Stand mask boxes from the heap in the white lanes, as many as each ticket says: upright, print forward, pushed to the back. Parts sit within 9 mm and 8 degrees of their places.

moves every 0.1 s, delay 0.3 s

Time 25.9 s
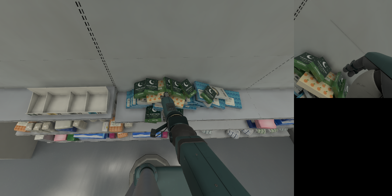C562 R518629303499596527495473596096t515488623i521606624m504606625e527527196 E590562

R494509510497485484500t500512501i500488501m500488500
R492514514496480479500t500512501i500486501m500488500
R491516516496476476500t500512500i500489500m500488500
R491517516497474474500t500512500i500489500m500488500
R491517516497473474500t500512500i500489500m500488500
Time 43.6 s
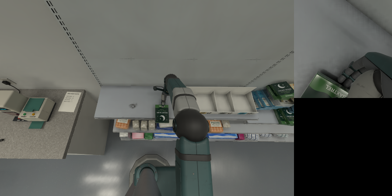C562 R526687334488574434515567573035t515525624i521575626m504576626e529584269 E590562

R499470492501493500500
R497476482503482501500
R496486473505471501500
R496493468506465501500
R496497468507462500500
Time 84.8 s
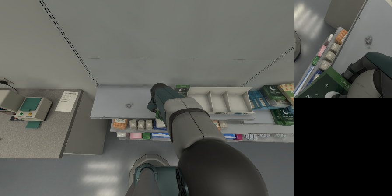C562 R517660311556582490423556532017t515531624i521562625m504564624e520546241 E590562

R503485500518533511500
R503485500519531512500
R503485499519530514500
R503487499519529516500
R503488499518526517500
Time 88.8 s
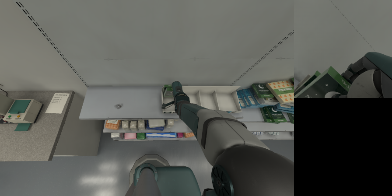C562 R539650342507592539505460592017t515531624i521562625m504564625e532544239 E590562

R500499499
Rt503525490i500485495m500494497
R500506500
R500517502
R500526505
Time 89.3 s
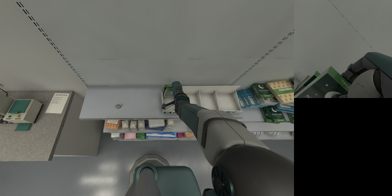C562 R539650342507591540505460591017t515531624i521562625m504564625e532544240 E590562

R499529507
R499527508
R500521509
R500513507
R500505503
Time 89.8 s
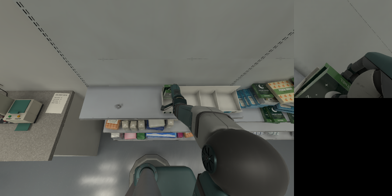C562 R539661344507591540505460591017t515532624i522563625m504565625e533550246 E590562

hold
R500500499500500499500
hold
hold
R500499500500500500500
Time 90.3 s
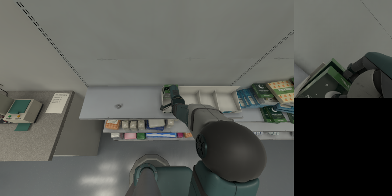C562 R539666347507591540505460591017t515532624i522563625m504565625e533555252 E590562

hold
hold
R501499500
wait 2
R500499499
Rt502518493i499488496m500495498
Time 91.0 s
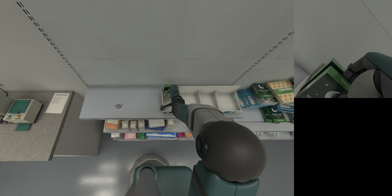C562 R539666347507591540504460591017t515532624i522563625m504565625e533555252 E590562

Rt501506498i500496499m500498499
R500500500t500499500i500501500m500501500
Rt500498500i500503500m500503500
hold
hold
R500498499
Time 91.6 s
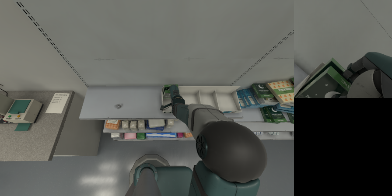C562 R539666347507591540504460591021t515529624i522565625m504566625e533555252 E590562

R500492499502501501500
R500486499504501502500m500501500
R500485499508501501500m500499500
R500487499511500500500m500499500
R500493501508500500500m500498500
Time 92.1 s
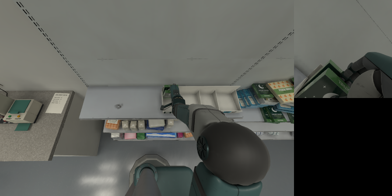C562 R539663346507591542505458590023t515529624i522566625m504568625e533554251 E590562

R500497503t500498500m500499500
R500500505501500500500
R499499504m500501500
R499494492499500500500i500501500
R500488478498500500500
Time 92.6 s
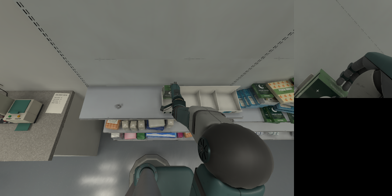C562 R539659348507585552506447585024t515528624i522566625m504566625e533553250 E590562

R502480464493501501500
R505475455488502502500
R507472451485503503500
R509471449483504503500
R509470448482504503500
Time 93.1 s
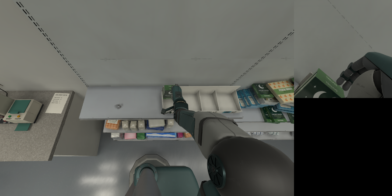C562 R539653337507588546507453588025t515527624i522567625m504567625e533547243 E590562

R509471449482504503500
R508474455483504503500
R507480463486504503500
R505488479
R503496493497501501500
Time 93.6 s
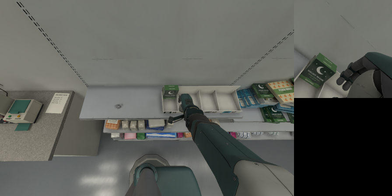C562 R543638309503598518516482597025t515527624i522567625m504567625e531530212 E590562

R501500499498500500500
hold
hold
hold
hold
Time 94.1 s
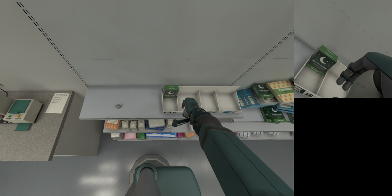C562 R544634301502600508518492598025t515527624i522567625m504567625e529528201 E590562

hold
R501500501
R501500500
hold
hold
hold
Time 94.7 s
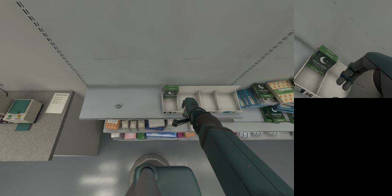C562 R545634301502600507518492598025t515527624i522567625m504567625e529528201 E590562

B501500500
B503500500
R500500500 B507500500
B511500500
B515500499
B519500499
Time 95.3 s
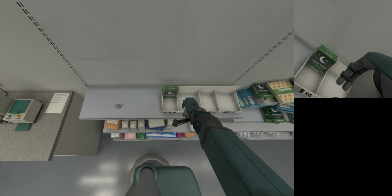C562 R545634301502600507519492598025t515527624i522567625m504567625e530528201 E590562

B522500498
B525500498
B529500498
B533500499
B536500499
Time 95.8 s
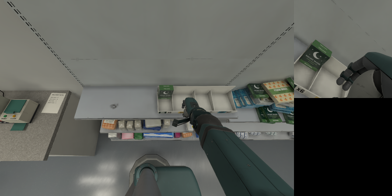C562 R545634301502600507518492598025t515527624i522567625m504567625e529528201 E590562

B539500499
B542500499
B546500499
B549500499
B552500499
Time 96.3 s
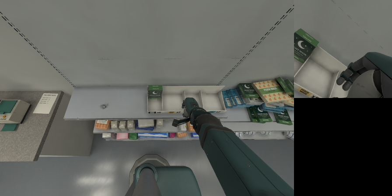C562 R545634301502600507518492598025t515527624i522567625m504567625e527528201 E590562

B554500499
B556500499
B559500499
B562500499
B564500499
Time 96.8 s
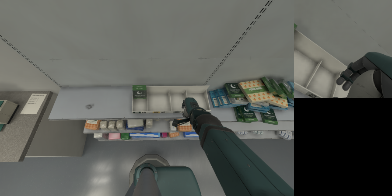C562 R545634301502600507518492598025t515527624i522567625m504567625e529528201 E590562

B566500499
B568500499
B569500499
B570500499
B572500499
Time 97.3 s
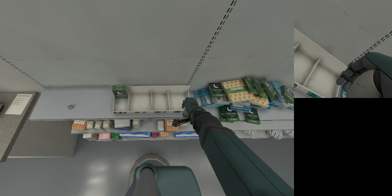C562 R545634301502600507518492598025t515527624i522567625m504567625e529528201 E590562

B574500498
B574500498
B575500499
B575500499
B576500499
